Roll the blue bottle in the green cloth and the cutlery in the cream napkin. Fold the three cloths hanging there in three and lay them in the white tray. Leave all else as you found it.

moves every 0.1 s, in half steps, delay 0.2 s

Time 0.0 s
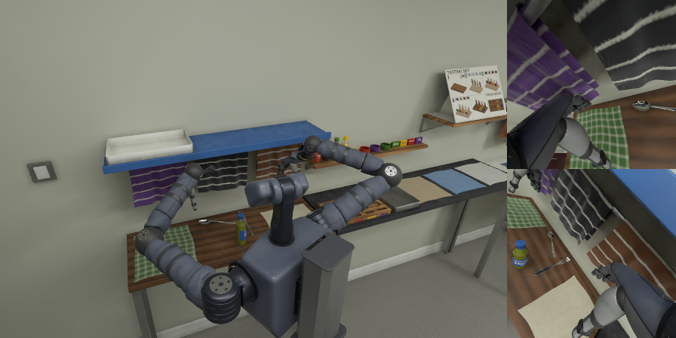C527 R539668563500600500429500571096t515488623i521606624m504606625r487607622l472604602e626636509 L426686540500600500571500429096t515512623i521394624m504394625r487393622l472396602e414668453

hold
L503504496503502496500
L508510489507504492500
L514516482513508485500
L518520478516512479500
L522524476519512475500
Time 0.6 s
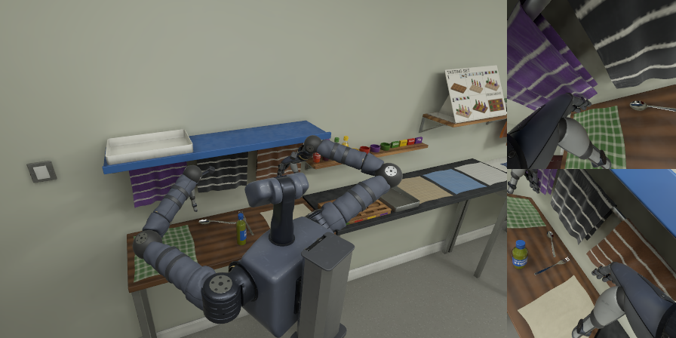C527 R540668563500600500429500571096t515488623i521606624m504606625r487607622l472604602e626636509 L427687539504600504569500428096t515512623i521394624m504394625r487393622l472396602e413670451

L524526477519512475500
L523524480519512475500
L524524481519514475500
L524526481519514475500
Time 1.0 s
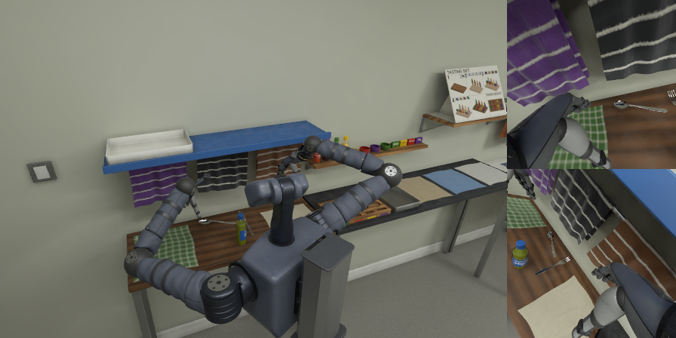C527 R539668563500600500429500571096t515488623i521606624m504606625r487607622l472604602e627636509 L433693534523596516562499422096t515512623i521394624m504394625r487393622l472396602e407681442

L523526484520512477500
L524526486519512475500
L525526488516510474500
L525526488515508472500
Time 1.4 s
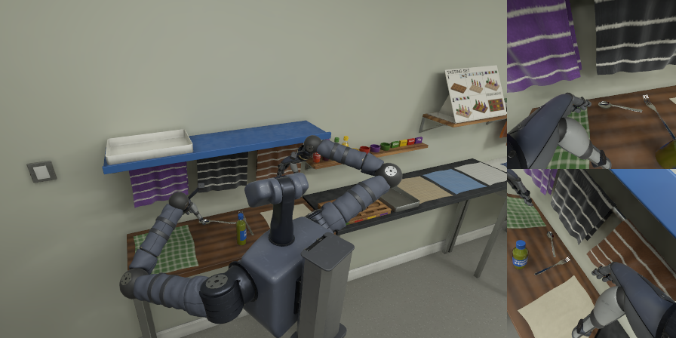C527 R539668563500600500429500571096t515488623i521606624m504606625r487607622l472604602e627636509 L439698531542587526554500416096t515512623i521394624m504394625r487393622l472396602e405694433

L523526489514508471500e507548461
L524528490514510471500
L525528492514508471500
L528528493514508471500
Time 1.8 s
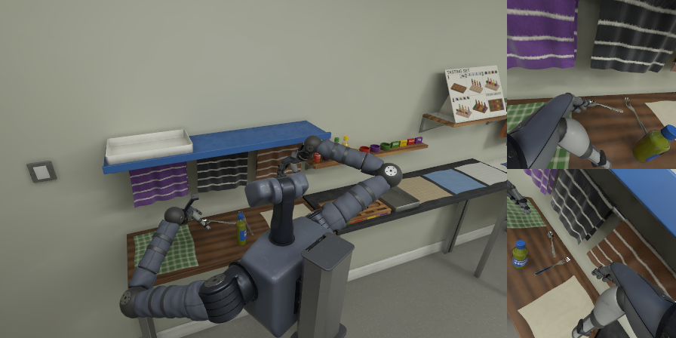C527 R540668563500600500429500571096t515488623i521606624m504606625r487607622l472604602e627636509 L445703529561573532548499412096t515512623i521394624m504394625r487393622l472396602e406705424

L529526495514508471500
L530528497514508471500
L530528498514508471500t500499500i500501500m500501500r500501500
L531528500514508471500t500497501i500502501l500501500
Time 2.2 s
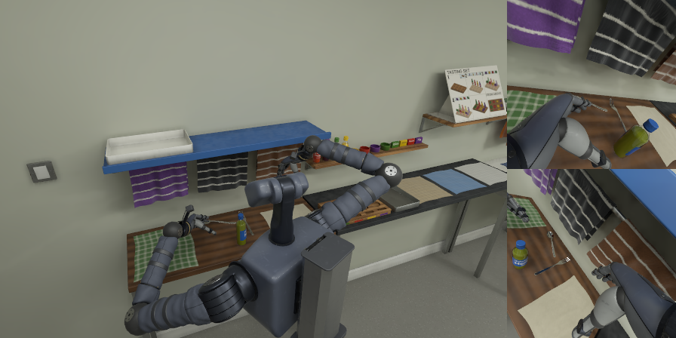C527 R540668563500600500429500571096t515488623i521606624m504606625r487607622l472604602e627636509 L452708528577554535542499409096t515512623i521394624m504394625r487393622l472396602e410717418

L533526504514506471500t500491502i500504501m500503500r500504500l500503502
L538526508514504471500t500495501i500504501m500501500r500504500
L540526509513502471500t500498500m500501500r500501500l500499500
L544524512512500470500t500499500i500503500m500505500r500504500l500502501
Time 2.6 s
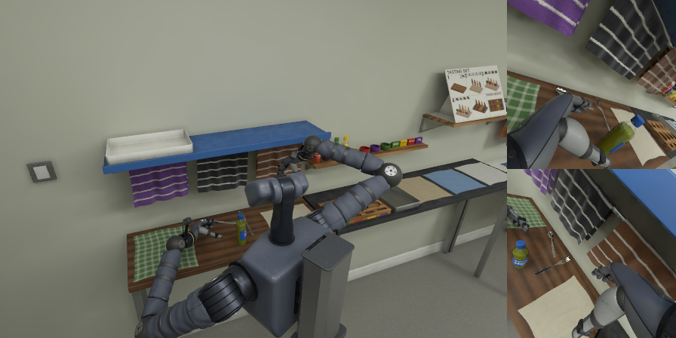C527 R539668563500600500429500571096t515488623i521606624m504606625r487607622l472604602e627636509 L459713528588531535537500407095t515507625i521398625m504396625r488396622l472397603e417727414

L549524514511498468500i500503500r500505500l500504502
L545520514509498473500t500497500i500503500m500505500l500504502
L529514510507500483500t500497500i500501500m500501500
L516508505505500491500t500487501i500506501m500503500r500501500
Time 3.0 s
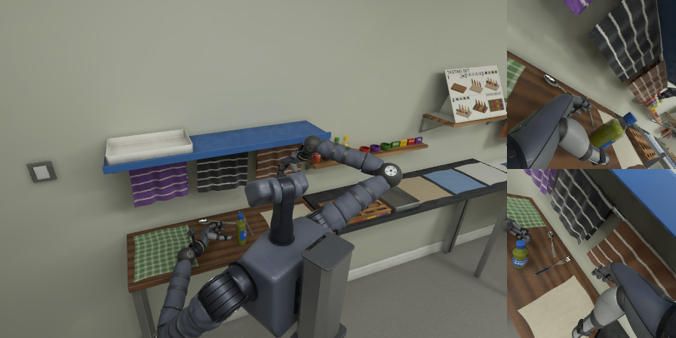C527 R539668563500600500429500571096t515488623i521606624m504606625r487607622l472604602e627636509 L470718531593507537537500407089t515505625i521402626m504400625r488401622l472402606e429738414

L505504502t500496500i500502500m500502500
Lt500503500i500499500
L500500500500500500500
L500500500t500503499i500499499m500501500r500501500l500499500
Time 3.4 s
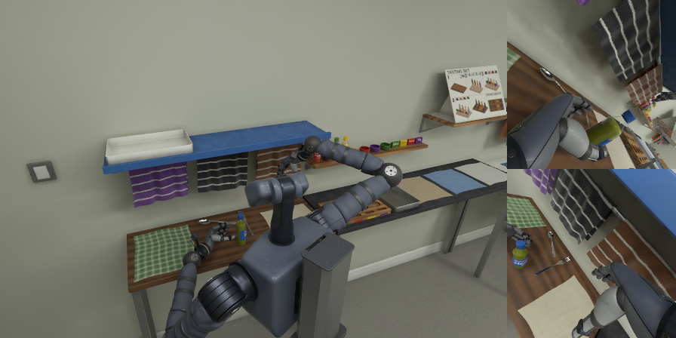C527 R539668563500600500429500571096t515488623i521606624m504606625r487607622l472604602e627636509 L473719532593500537537500407077t515497625i521406626m504403625r488402622l472404606e435743415

L505500502t500497500i500501500r500502500
L513500505t500487501i500506501m500503500r500504500l500502501
L525498510t500499500i500501500m500501500r500504500
L533498513t500491500i500506500m500503500r500505500l500505502
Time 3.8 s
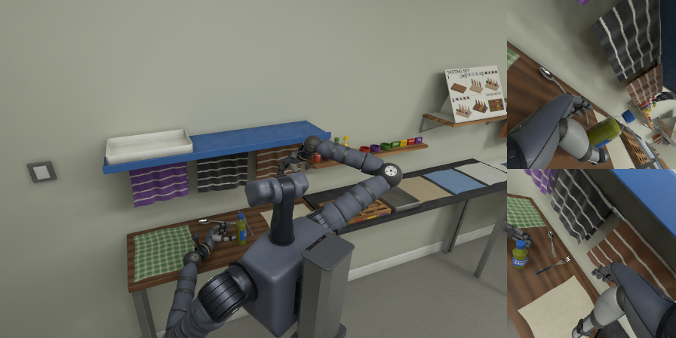C527 R539668563500600500429500571096t515488623i521606624m504606625r487607622l472604602e627636509 L474719532593500537537500407081t515500625i521404626m504404625r488404622l472403606e435743415

L536500514500502500500t500502499i500500499m500504500r500504500l500502501
L537500515t500499499i500503499m500505500r500503500l500503501
L531500514t500503500i500499500m500501500r500502500
L522500509t500492500i500505500m500502500
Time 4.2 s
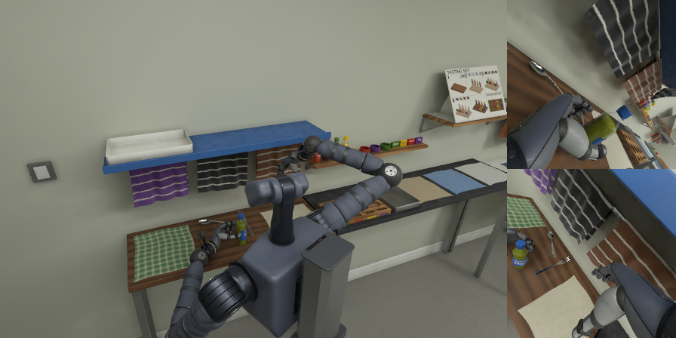C527 R540668563500600500429500571096t515488623i521606624m504606625r487607622l472604602e627636509 L481719535593500536536500407071t515494625i521409625m504408625r488409621l472407608e437743418

L513500503t499500500i500501500m499500500
Lt500492500i500505500m500503500
Lt500504500i500499500m500502500
Li500499500
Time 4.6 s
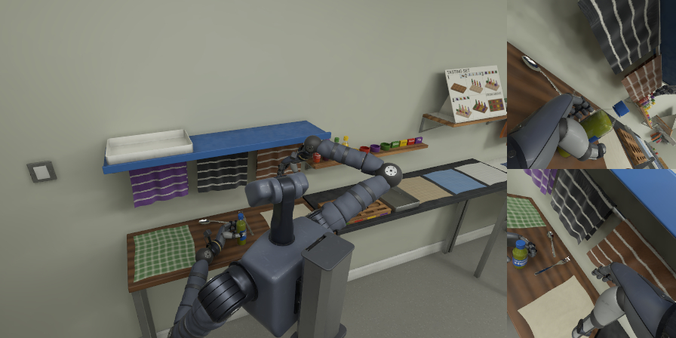C527 R540668563500600500429500571096t515488623i521606624m504606625r487607622l472604602e627636509 L485719537593500536536500407066t515492625i521412625m504410625r488411621l472409608e439744421

Lt500501500i500501500m500501500r500501500l500501501
Lt500497500i500505500m500505500r500505500l500507501
Lt500497500l500506501
Lt500497500i500505500m500505500r500505500l500503500
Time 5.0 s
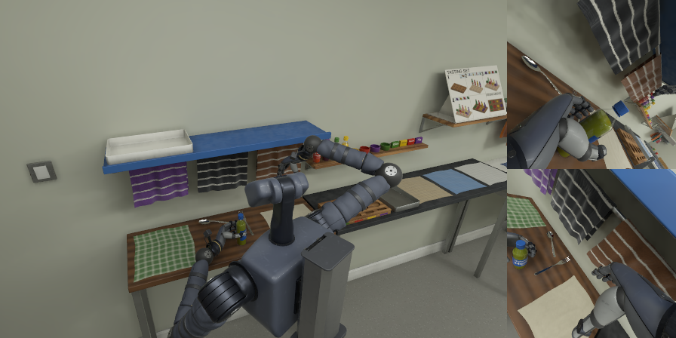C527 R540668563500600500429500571096t515488623i521606624m504606625r487607622l472604602e627636509 L485719536593500536536500407066t515493625i521413625m504412625r488411621l472409609e439744421

Lt500497500i500505500m500505500r500505500l499497498
Li500505500m500505500r500505500l499496498
Lt500497500i500505500m500505500r500505500l499495498
Lt500497500i500505500m500505500r500505500l499492498
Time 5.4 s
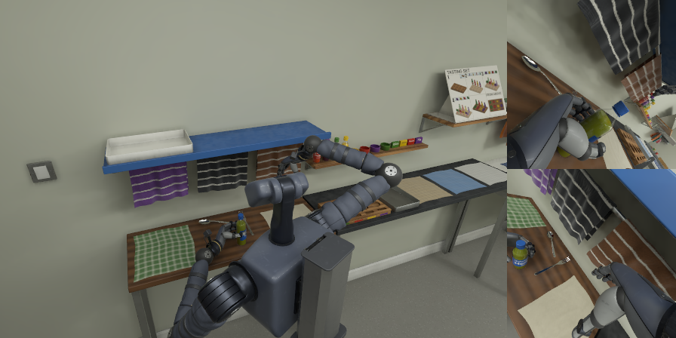C527 R540668563500600500429500571096t515488623i521606624m504606625r487607622l472604602e627636509 L485719536593500536536500407055t515489625i521419625m504418625r488418622l473418611e439744420

Lt500496500i500505500m500505500r500505500
Lt500496500i500505500m500505500r500505500
Lt500495500i500505500m500505500r500505500
L500500500t500495500i500505500m500505500r500505500
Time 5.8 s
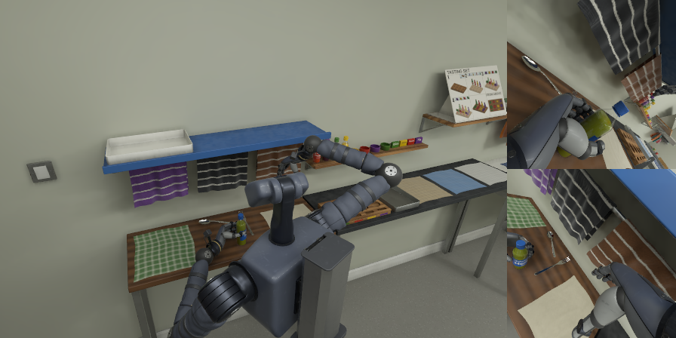C527 R540668563500600500429500571096t515488623i521606624m504606625r487607622l472604602e627636509 L485719536593500536536500407046t515485625i521425625m504425625r488424622l472411609e439744420

Lt500500499i501500500m500502500r500505500
Lt500490498i500504499m500501499r500501500
Lt501480496i500508498m500503499r500502500
Lt501474494i499511497m500505498r500503499l500501500
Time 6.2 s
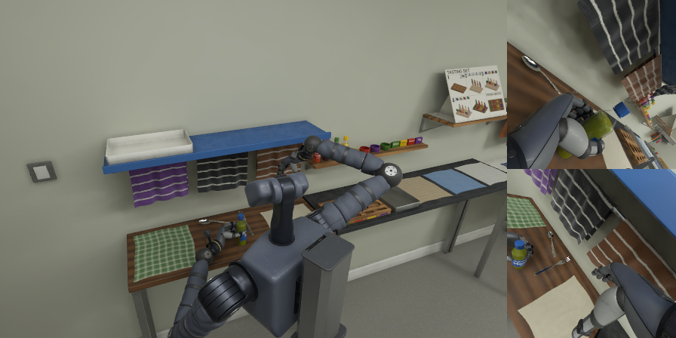C527 R540668563500600500429500571096t515488623i521606624m504606625r487607622l472604602e627636509 L485719536593500536536500407042t515485625i521428626m504428626r488429622l472410609e439744421

Lt501477495i499512497
Lt501477495i500513497m500507498
Li500513497l500502500
hold
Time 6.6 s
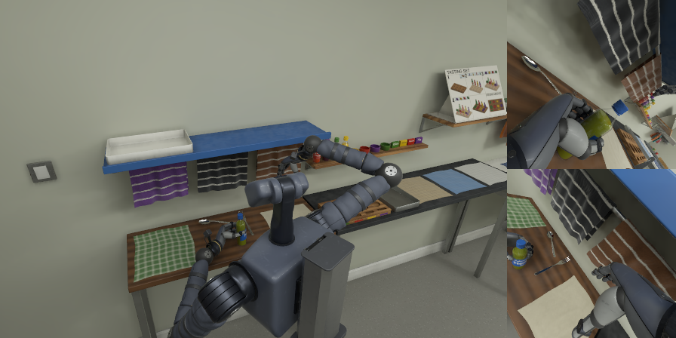C527 R540668563500600500429500571096t515488623i521606624m504606625r487607622l472604602e627636509 L485719536593500536536500407038t516481624i521428625m504428625r488428622l472411609e439744421

Lt500477495
Ll500501500
L496488500e486492503
L489468496498500505500e471484505
L477456494495498513500l500501500
L463456489491498522500
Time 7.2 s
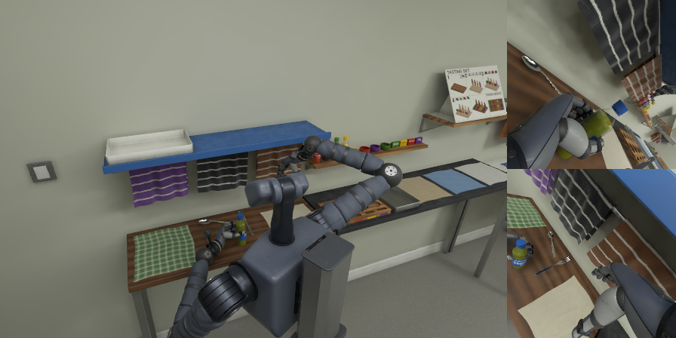C527 R540668563500600500429500571096t515488623i521606624m504606625r487607622l472604602e627636509 L485718537593500536536500407038t516481624i521429625m504428625r488428622l472414609e438743421

L454468487489500528500
L449484487488500530500
L445492487488500530500l500501500
L443492488488500530500
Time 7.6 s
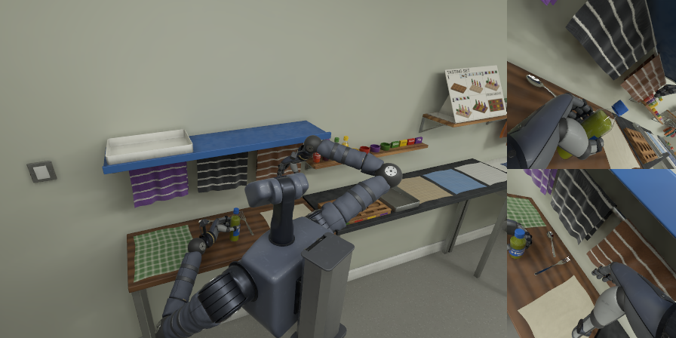C527 R540668563500600500429500571096t515488623i521606624m504606625r487607622l472604602e626636509 L477711535592517536537500407038t515481624i521429625m504428625r488428622l472415609e428736422

L440494487486502531500
L437496486486502531500
L436494487488500530500t500478495l500501500
L435494485489500532500
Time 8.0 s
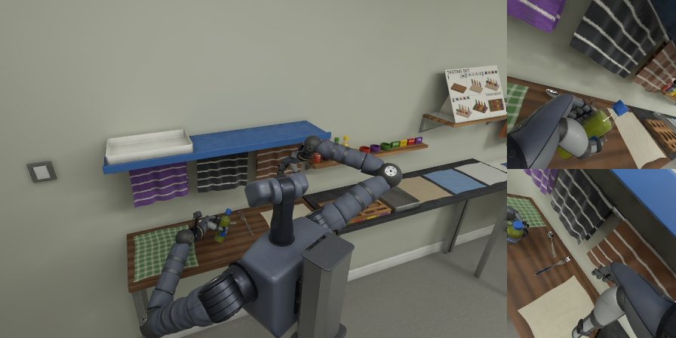C527 R539668563500600500429500571096t515488623i521606624m504606625r487607622l472604602e626636509 L465710532585541533537500407038t515481624i521429625m504428625r488428622l472416609e418726421

L437496484487500533500
L437496486486500531500
L436496487486500531500
L437498489487500533500
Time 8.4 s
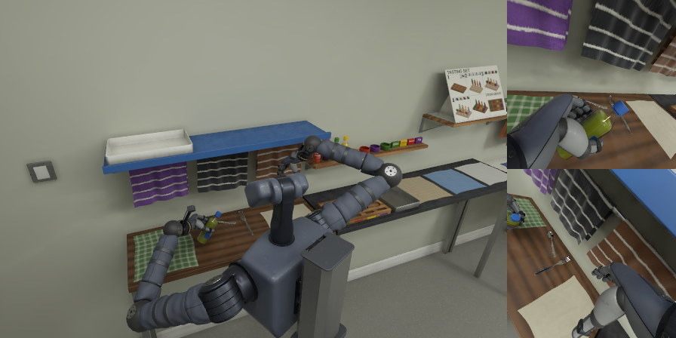C527 R539668563500600500429500571096t515488623i521606624m504606625r487607622l472604602e626636509 L451710529574560529537500407038t515481624i521429625m504428625r488428622l472417609e410715420

L434500488487500533500
L432502484488500530500
L429506483488500530500
L428510484486500531500
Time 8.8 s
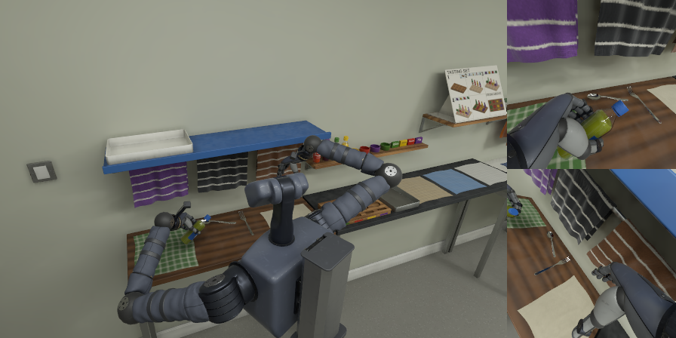C527 R539668563500600500429500571096t515488623i521606624m504606625r487607622l472604602e626636509 L437711526557579523537500407038t515481624i521429625m504428625r488428622l472417609e405706420

L429514488487500533500
L432516489487500533500
L437520489486500531500
L443524488486500531500
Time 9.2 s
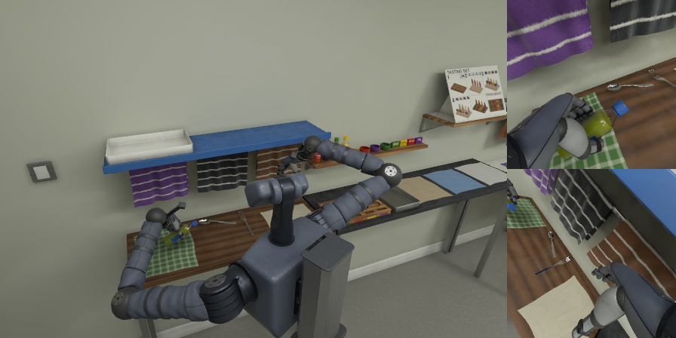C527 R539668563500600500429500571096t515488623i521606624m504606625r487607622l472604602e626636509 L418714523534593513537500407038t515481624i521429625m504428625r488428622l472417609e402700419

L451532491488500530500
L459546493491500527500e498496496
L471548496493500521500
L483540497495500513500
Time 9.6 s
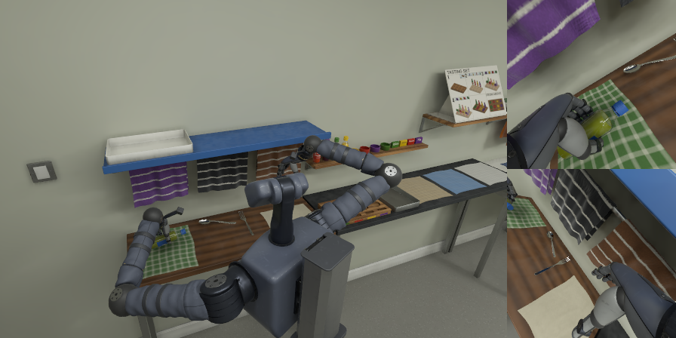C527 R539668563500600500429500571096t515488623i521606624m504606625r487607622l472604602e626636509 L404720520512599504537500407038t515481624i521429625m504428625r488428622l472417609e401697419

L495524498498500505500
L500508500499500503500
hold
L500498500
